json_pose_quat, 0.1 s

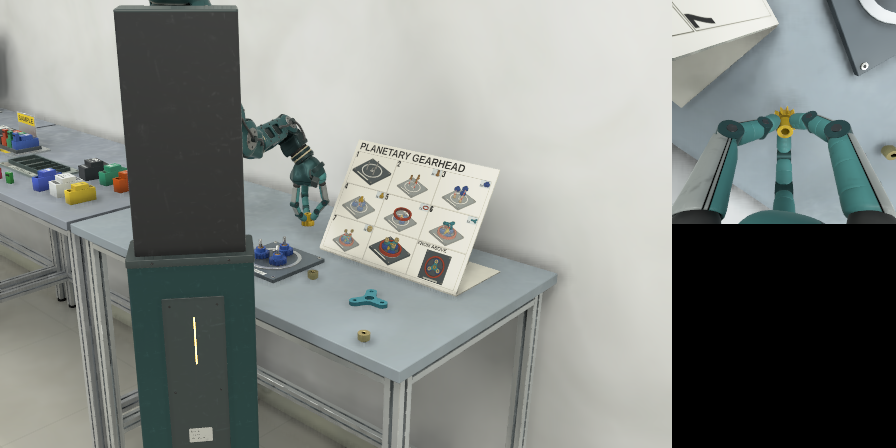R 454 -292 59, 0 -1 -100, 42 91 0, 14, tips 0 -14 152, 14 8 152, -14 8 152. Base. Camera -1507 -63 745, 93 -14 -34, -15 -99 1
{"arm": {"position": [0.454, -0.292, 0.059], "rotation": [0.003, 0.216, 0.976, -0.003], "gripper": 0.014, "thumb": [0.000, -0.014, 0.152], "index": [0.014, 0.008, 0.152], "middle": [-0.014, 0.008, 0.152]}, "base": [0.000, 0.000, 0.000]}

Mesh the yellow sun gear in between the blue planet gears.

{"arm": {"position": [0.427, -0.277, 0.097], "rotation": [0.000, 0.204, 0.979, -0.003], "gripper": 0.000, "thumb": [0.000, -0.006, 0.148], "index": [0.005, 0.003, 0.146], "middle": [-0.004, 0.003, 0.147]}}
